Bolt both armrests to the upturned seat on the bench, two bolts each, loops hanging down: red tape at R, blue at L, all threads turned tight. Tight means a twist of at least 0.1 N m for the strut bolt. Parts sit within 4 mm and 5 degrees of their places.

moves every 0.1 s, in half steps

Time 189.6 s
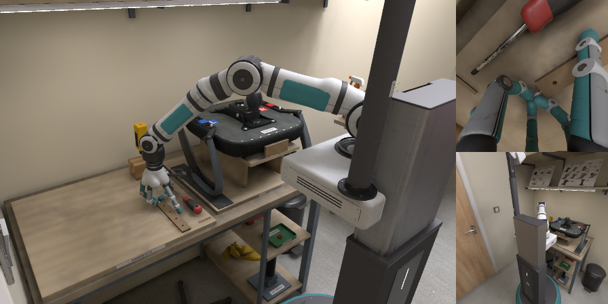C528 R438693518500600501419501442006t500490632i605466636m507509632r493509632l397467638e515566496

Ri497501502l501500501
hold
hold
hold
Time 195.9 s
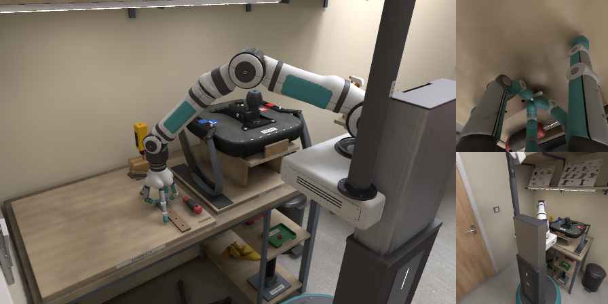C528 R442691513500600500581500558008t500489632i597469642m506510632r492510632l398467638e516560494

Rt500498500i502499499m501502500r499502500l499500499
Rt500495500m502504500r497504500
hold
R502498500i502499499m501502500r499502500
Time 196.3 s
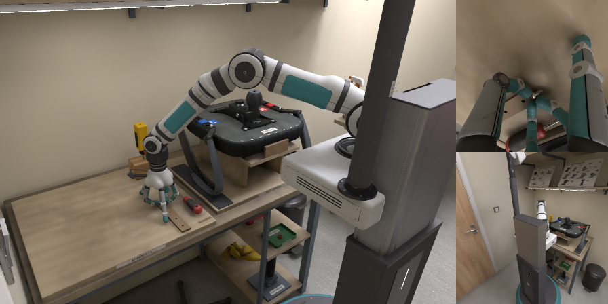C528 R442691513500600500581500558016t500484632i599468641m508513632r490513632l400468640e516560494

Ri507497494m501501500l495498497
Ri510497492l490496492
Ri509497493m501500500l491497493
Rm501500501l493498494
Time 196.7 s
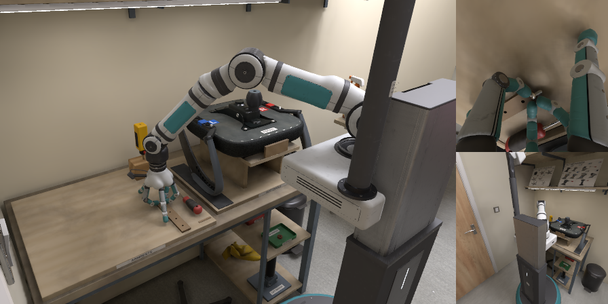C528 R442691513500600500581500558017t500484632i605466637m509513632r490513632l393465634e516560494

Ri504499497l495498495
Ri504499496
R502498498500504502500i504499496l497499497
R502498500500512502500i504498496
